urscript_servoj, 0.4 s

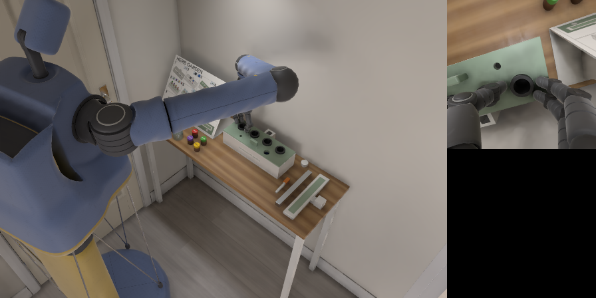R joints 95 44 -118 93 -65 2 85, 796 -340 113, 1 1 -100, 59 81 1, 54, tips 0 -40 176, 15 37 178, -15 35 178. Torso joints 823. Base. Camera -536 -935 1441, 61 32 -72, 47 -88 0
servoj([1.6648, 0.7642, -2.0610, 1.6301, -1.1318, 0.0362, 1.4877])
rq_move(164)
set_thumb([0.000, -0.040, 0.176])
set_index([0.015, 0.037, 0.178])
set_middle([-0.015, 0.035, 0.178])
set_torso([0.823])
set_base([0.000, 0.000, 0.0000])

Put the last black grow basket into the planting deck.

servoj([1.6837, 0.7689, -2.0506, 1.6657, -1.1531, 0.0384, 1.4868])
rq_move(180)
set_thumb([0.000, -0.035, 0.176])
set_index([0.015, 0.031, 0.178])
set_middle([-0.015, 0.031, 0.178])
